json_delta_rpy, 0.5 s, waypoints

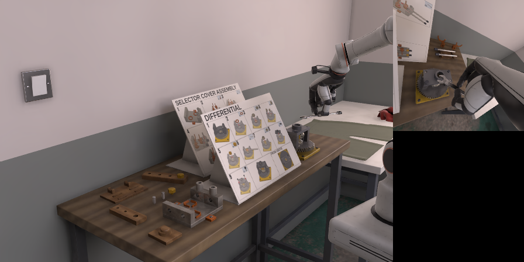R 535 -211 1019, -2 2 -100, 90 -43 -3, 0, tips 24 51 155, 26 79 157, 9 63 91, -14 60 82, -31 59 74. Base. Camera -462 1140 1457, 77 -57 -29, -60 -80 -2

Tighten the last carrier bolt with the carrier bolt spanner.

{"arm": {"position": {"x": -0.7, "y": 1.6, "z": -30.4}, "rotation": {"roll": 0.3, "pitch": -0.3, "yaw": 0.4}, "thumb": {"thumb_x": 0.2, "thumb_y": 4.0, "thumb_z": -1.9}, "index": {"index_x": 0.6, "index_y": -4.4, "index_z": -2.2}, "middle": {"middle_x": 0.0, "middle_y": 0.1, "middle_z": 0.1}, "ring": {"ring_x": -0.1, "ring_y": 0.3, "ring_z": -0.3}, "little": {"little_x": 0.5, "little_y": 0.0, "little_z": 0.0}}, "base": {"forward": -0.1, "left": 0.1, "turn_left": 0.0}}
